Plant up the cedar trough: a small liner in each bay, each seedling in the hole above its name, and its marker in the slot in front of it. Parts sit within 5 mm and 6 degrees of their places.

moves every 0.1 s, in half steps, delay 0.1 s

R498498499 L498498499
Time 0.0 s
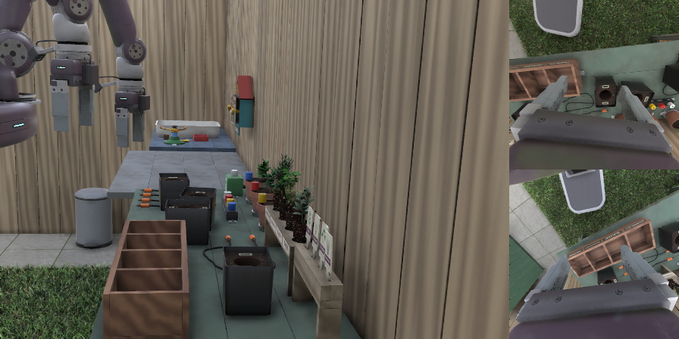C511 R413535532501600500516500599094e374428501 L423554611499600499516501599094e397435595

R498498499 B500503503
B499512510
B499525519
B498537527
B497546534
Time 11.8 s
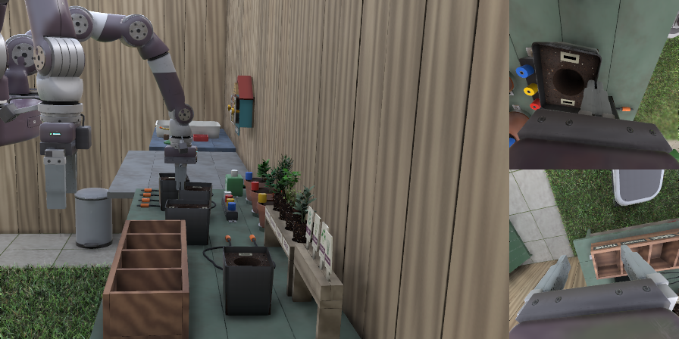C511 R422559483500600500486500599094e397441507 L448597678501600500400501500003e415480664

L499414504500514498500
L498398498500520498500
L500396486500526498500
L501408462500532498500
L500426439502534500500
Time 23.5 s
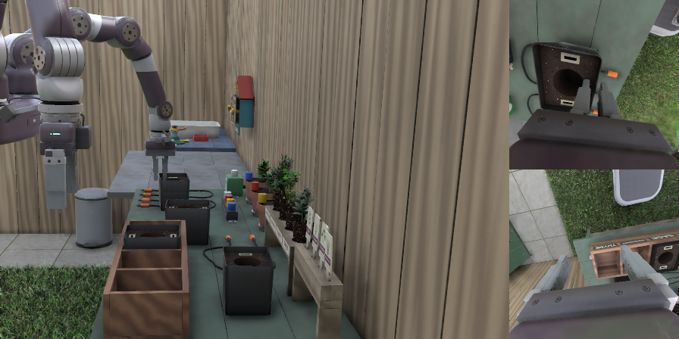C511 R422559483500600500486500599094e397441507 L427598709500600500402500479019e401481686

L498498500500500500496
hold
L498498500500500500497
hold
L498498500500500500497
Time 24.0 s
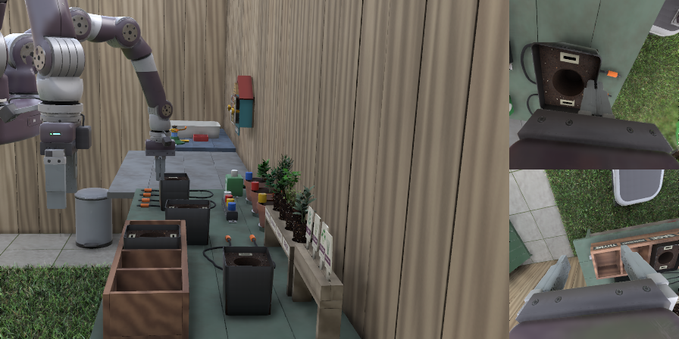C511 R422559483500600500486500599094e397441507 L427598709500600500402500479003e401481686

hold
L498500500
L498500500500500500505
hold
hold
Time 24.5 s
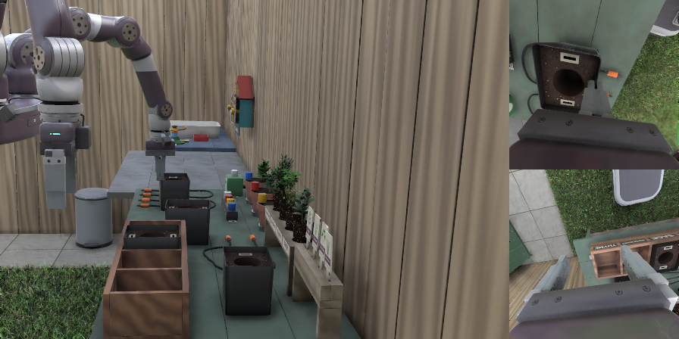C511 R422559483500600500486500599094e397441507 L427598709501600500402501479003e401481686

L498498500500500502500
hold
hold
L498486500503502496500
L500468502503504492500
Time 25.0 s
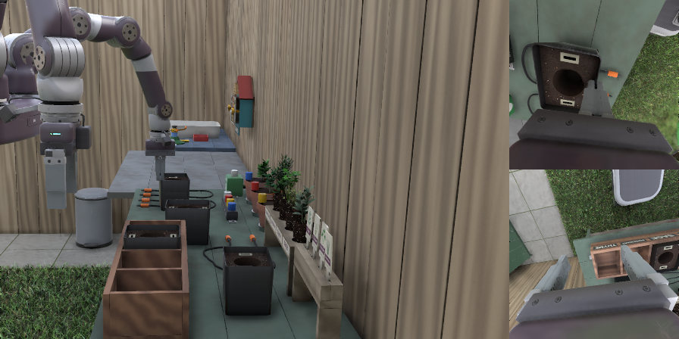C511 R422559483500600500486500599094e397441507 L427598709501600500402501479003e401480685

L501440504503512492500
L498416502501522496500
L499408490500530498500
L502412474502534500500
L507428452502536500500
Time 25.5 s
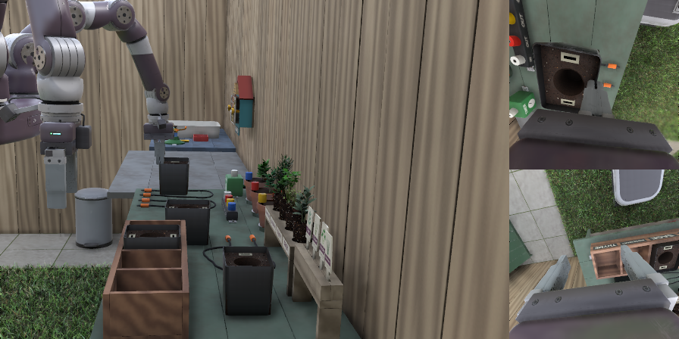C511 R422559483500600500486500599094e397441507 L427580708505600500400505498003e396463680

L509446433500538500500
L512466413498538500500
L512480399498538500500
L513488391500536498500
L514490387500536498500
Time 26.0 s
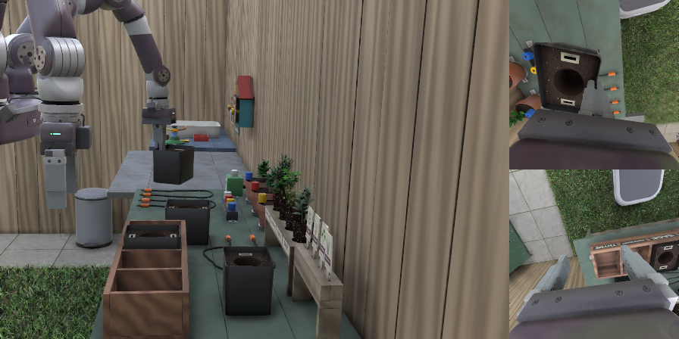C511 R422559483500600500486500599094e397441507 L430570687504600499406504533003e398453666

L514490387498536500500
L514492387498538500500
L516492387498538500500
L514492389498536500500
L514492389498536498500
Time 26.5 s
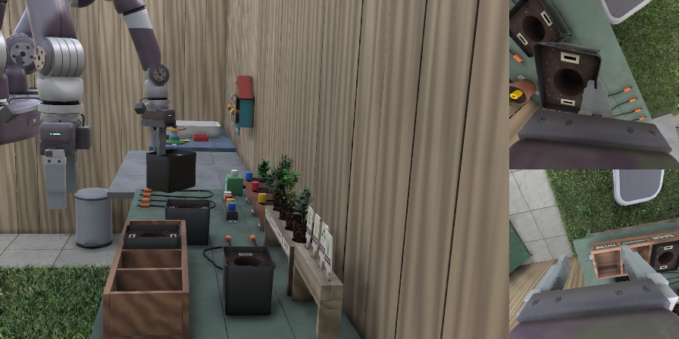C511 R422559483500600500486500599094e397441507 L434569657503600498422503563003e402449648

L514492387498536498500
L514490387498536500500
L514490389496536499500
L512492389496536499500
L512492389498536498500
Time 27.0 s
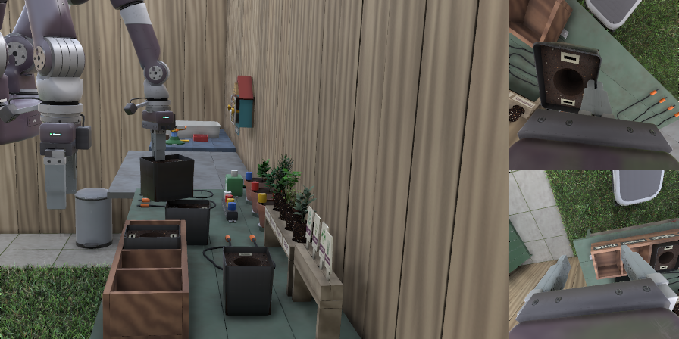C511 R422559483500600500486500599094e397441507 L438567630502600497445504583003e403449633

L514490389498536498500
L514492389498536500500
L513500395498536500500
L511508407496532497500
L507520436496520497500
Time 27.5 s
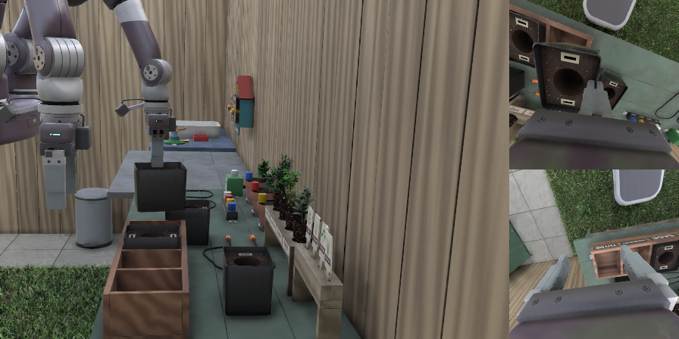C511 R422559483500600500486500599094e397441507 L441567600501600497476503597003e404452615

L503528466498512498500
L500524486
L499512496
L498502500
L498498502498500500500
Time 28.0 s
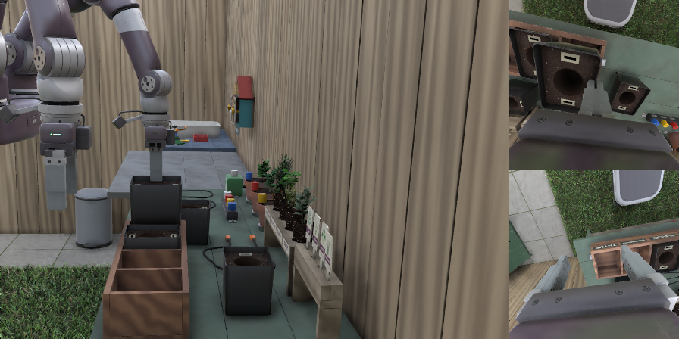C511 R422559483500600500486500599094e397441507 L443573591501600496486504599003e406458609

hold
hold
L498496502498500500500
hold
hold
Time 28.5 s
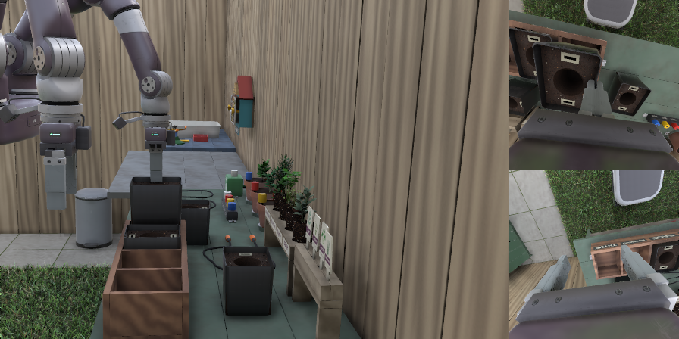C511 R422559483500600500486500599094e397441507 L443573591501600496486504599003e406458609

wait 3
L497494504
hold
L498496502
L496496499498500500500
hold
L496502501
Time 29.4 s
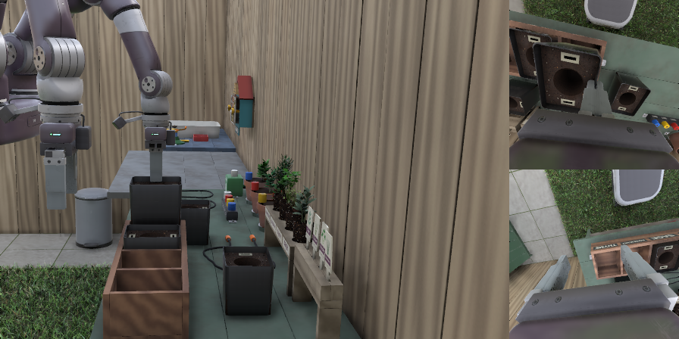C511 R422559483500600500486500599094e397441507 L443573591501600496486504599003e406458609

L492512501
L492526501498502498500
L496538499
L498548500
L498558502
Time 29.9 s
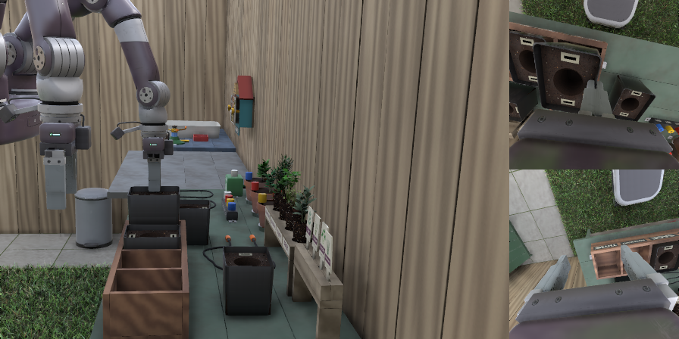C511 R422559483500600500486500599094e397441507 L442581591502600496487505599003e408462608

L496556501
L496540501
L498524500
L498510500
L496504501
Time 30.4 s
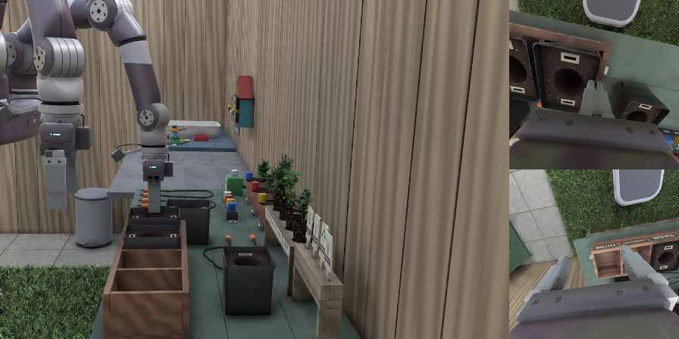C511 R422559483500600500486500599094e397441507 L442593591502600496487505599003e412473606

L498498502
hold
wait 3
L500500502
L502506502500498500500
L502506500
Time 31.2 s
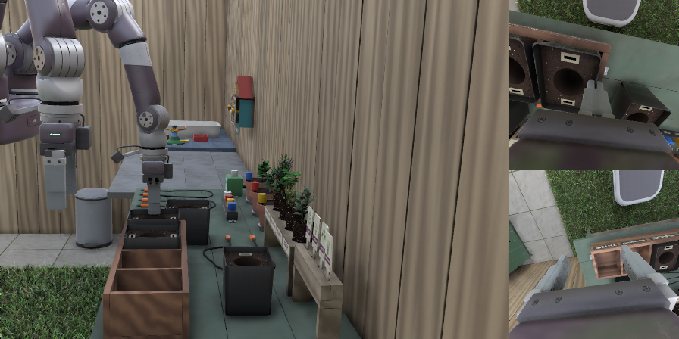C511 R422559483500600500486500599094e397441507 L442594591502600496487505599003e413474606

L500502500
hold
L496498501500500500521
hold
L498498502
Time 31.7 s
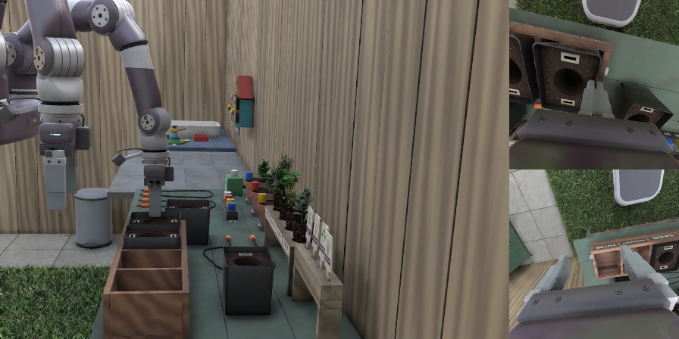C511 R422559483500600500486500599094e397441507 L442595591501600496486504599005e413475606

hold
hold
hold
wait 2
R502502516 L498482502
R507506537 L497464504
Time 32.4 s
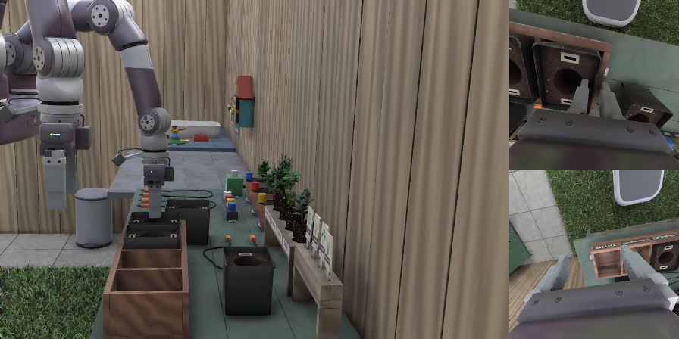C511 R422560483500600500486500599094e397441507 L442595591501600496486504599024e413475606

R514512560 L492450515
R521516580500502500460 L485446532
R525518594500502500460 L474456559
R528520603500502498460 L462470584
R527522607500500498466 L456478595
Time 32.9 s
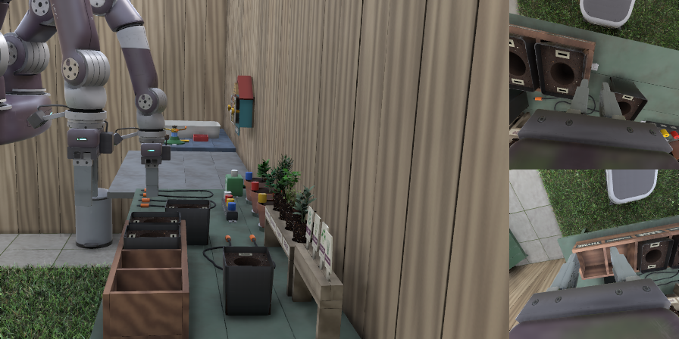C511 R428564503499600500487500599049e403442515 L438583600502600496486504599024e410464611

R527524607 L454478599502500502500
R528524605500502498500 L452476600504500503500
R528522603 L452476600
R528522605 L451478602
R528522607 L453478603
